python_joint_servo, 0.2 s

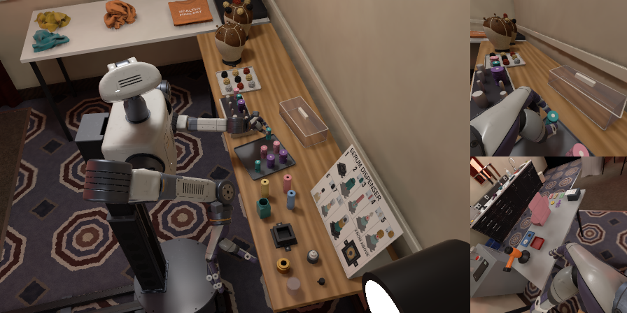R joints 2 144 -9 140 -94 81 49, 344 -495 433, 61 -61 -51, -79 -46 -41, 96, tips 15 -12 123, 21 106 124, 4 106 125, -13 107 122, -28 104 102. L joints -8 29 -6 111 -20 -71 122, 508 408 86, 68 -4 -73, -6 -100 0, 9, tips 15 -30 124, 15 -64 125, 7 -44 65, -9 -40 58, -21 -40 53. Torso joints 790. Base. Camera 375 -999 1439, -1 68 -74, 100 -3 -5
right.servo_j([0.032, 2.511, -0.157, 2.437, -1.635, 1.415, 0.853])
right.gripper.move(0.096)
right.move_thumb(0.015, -0.012, 0.123)
right.move_index(0.021, 0.106, 0.124)
right.move_middle(0.004, 0.106, 0.125)
right.move_ring(-0.013, 0.107, 0.122)
right.move_little(-0.028, 0.104, 0.102)
left.servo_j([-0.144, 0.509, -0.107, 1.945, -0.349, -1.238, 2.128])
left.gripper.move(0.009)
left.move_thumb(0.015, -0.030, 0.124)
left.move_index(0.015, -0.064, 0.125)
left.move_middle(0.007, -0.044, 0.065)
left.move_ring(-0.009, -0.040, 0.058)
left.move_little(-0.021, -0.040, 0.053)
torso.move(0.790)
base.move(0.000, 0.000, 0.000)

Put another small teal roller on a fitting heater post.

right.servo_j([0.032, 2.512, -0.156, 2.438, -1.634, 1.415, 0.854])
left.servo_j([-0.169, 0.527, -0.023, 2.045, -0.329, -1.384, 2.132])
left.gripper.move(0.000)
left.move_thumb(0.016, -0.036, 0.123)
left.move_index(0.017, -0.057, 0.123)
left.move_middle(0.007, -0.044, 0.063)
left.move_ring(-0.010, -0.041, 0.057)
left.move_little(-0.021, -0.041, 0.052)
base.move(0.000, 0.000, -0.001)
